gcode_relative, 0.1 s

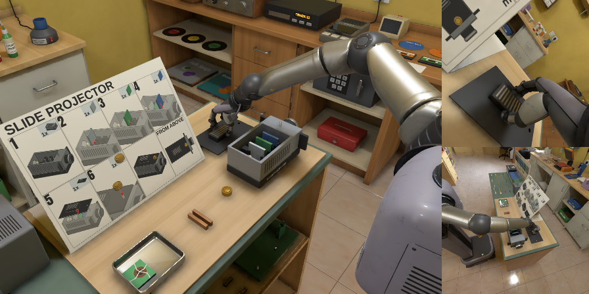R 619 -323 836, 0 0 -100, 99 -10 0, 32, tips 13 18 104, 20 63 105, 5 63 105, -8 34 51. Base. Camera 101 423 1483, 45 -65 -62, -82 -57 0

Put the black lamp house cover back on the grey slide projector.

G91 G1 X0.1 Y0.1 Z3.8 A0.0 B0.0 C0.0 S17.3
M100 (ring) 0.0 0.0 -1.3
